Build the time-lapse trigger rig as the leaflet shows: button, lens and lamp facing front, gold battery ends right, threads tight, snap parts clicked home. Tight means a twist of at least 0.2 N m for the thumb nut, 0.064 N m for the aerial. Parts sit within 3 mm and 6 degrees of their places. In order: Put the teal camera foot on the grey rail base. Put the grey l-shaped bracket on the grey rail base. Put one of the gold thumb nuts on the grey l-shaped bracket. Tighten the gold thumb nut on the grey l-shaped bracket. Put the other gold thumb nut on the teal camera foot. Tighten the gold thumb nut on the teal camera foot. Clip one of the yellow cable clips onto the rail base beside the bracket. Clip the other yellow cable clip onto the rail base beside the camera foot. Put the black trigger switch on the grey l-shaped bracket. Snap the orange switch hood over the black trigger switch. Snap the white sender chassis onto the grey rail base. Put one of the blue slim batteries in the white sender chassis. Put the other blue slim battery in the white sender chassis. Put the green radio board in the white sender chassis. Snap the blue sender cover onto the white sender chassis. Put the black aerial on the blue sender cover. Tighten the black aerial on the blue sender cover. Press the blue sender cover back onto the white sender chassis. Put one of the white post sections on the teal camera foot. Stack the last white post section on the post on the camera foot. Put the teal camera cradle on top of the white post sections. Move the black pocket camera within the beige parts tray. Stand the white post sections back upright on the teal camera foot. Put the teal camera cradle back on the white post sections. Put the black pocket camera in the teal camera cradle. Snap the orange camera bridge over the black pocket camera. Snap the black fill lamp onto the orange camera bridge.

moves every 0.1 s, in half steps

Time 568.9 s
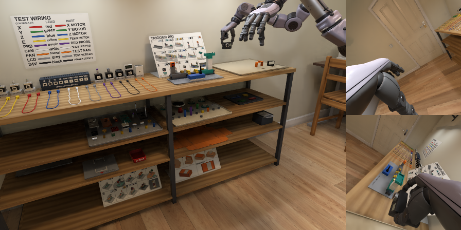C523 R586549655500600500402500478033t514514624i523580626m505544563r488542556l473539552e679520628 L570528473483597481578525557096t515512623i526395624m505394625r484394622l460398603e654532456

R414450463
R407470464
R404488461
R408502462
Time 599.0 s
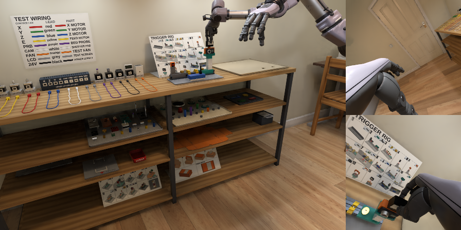C523 R557544642504600504481497598007t514530624i522560625m505545563r488543555l472540551e637501591 L570528473483597481578525557096t515512623i526395624m505394625r484394622l460398603e654532456

hold
R500498500
R500492500
R500492500
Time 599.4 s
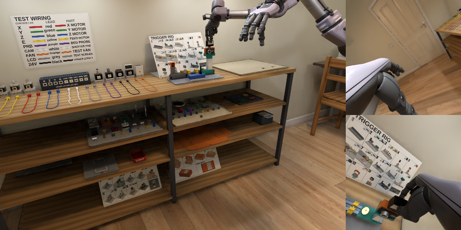C523 R557543642504600504480497598007t514530624i522560625m505545563r488543555l472540551e637501591 L570528473483597481578525557096t515512623i526395624m505394625r484394622l460398603e654532456

hold
hold
hold
R500502500502508501500
R501504498502516504500
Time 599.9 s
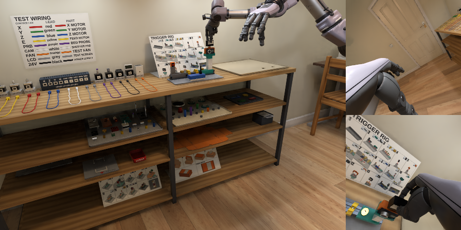C523 R557543642504600504484496599007t514530624i522560625m505545563r488543555l472540551e637500591 L570528473483597481578525557096t515512623i526395624m505394625r484394622l460398603e654532456

R499504497501512503500
hold
R499498502500502500500
hold
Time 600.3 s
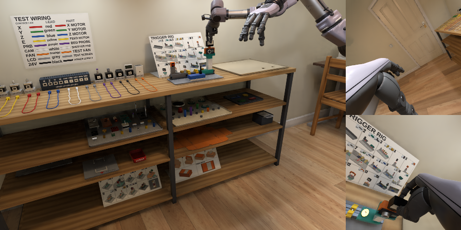C523 R556543642503600504489496599007t514530624i522560625m505545563r488543555l472540551e636499591 L570528473483597481578525557096t515512623i526395624m505394625r484394622l460398603e654532456

hold
hold
R499500502
hold
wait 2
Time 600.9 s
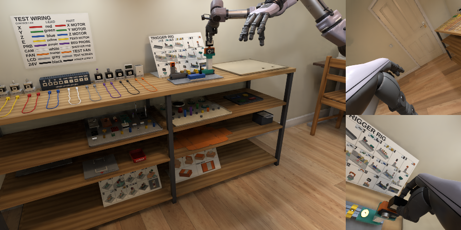C523 R556543642503600504489496599007t514530624i522560625m505545563r488543555l472540551e636499591 L570528473483597481578525557096t515512623i526395624m505394625r484394622l460398603e654532456

R506502494506500513500
R513502492511500524500
R514506493510500518500
hold
